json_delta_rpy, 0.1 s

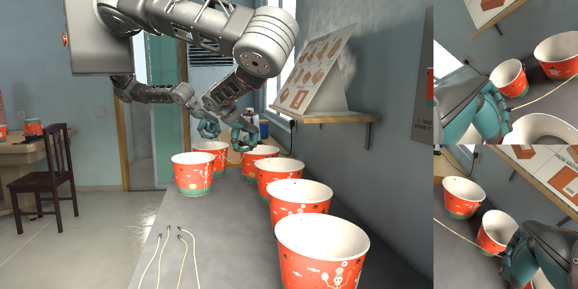R 407 -132 210, 1 1 -100, 100 1 1, 0, tips 18 38 106, 19 55 108, 7 45 63, -10 43 56. L 408 151 208, 0 0 -100, -100 0 0, 0, tips 18 -38 105, 19 -55 108, 7 -45 63, -10 -43 56. Base. Camera -89 -951 453, 42 88 -21, 90 -44 -2

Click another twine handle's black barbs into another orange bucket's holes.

{"base": {"forward": -3.2, "left": 2.3, "turn_left": 3.3}}
